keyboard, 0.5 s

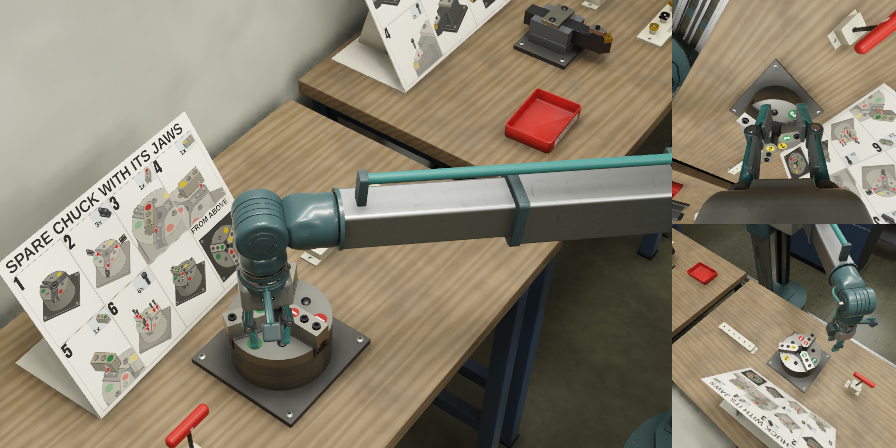R -104 1199 941, 0 100 0, -98 0 -19, 32. Base. Camera 1390, 0 72 70, 100 1 0

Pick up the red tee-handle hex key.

> a84 f6 s82 e34
